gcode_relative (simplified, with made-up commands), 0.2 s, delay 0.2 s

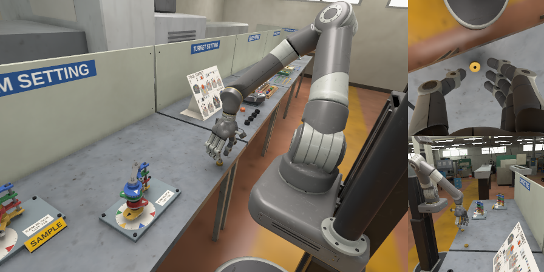R 417 -149 915, 2 7 -100, 26 96 7, 43, tips 0 -34 176, 30 32 178, 0 32 178, -30 32 178. Base. Camera 37 608 1482, 47 -73 -50, -81 -58 9

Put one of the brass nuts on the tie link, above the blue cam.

G91 G1 X-0.4 Y-0.5 Z-14.9 A0.0 B0.0 C0.0 S34.0
M100 (thumb) 0.0 6.9 -0.1
M100 (index) 0.0 -5.3 0.1
M100 (middle) 0.0 -7.1 0.1
M100 (ring) 0.0 -4.2 0.0
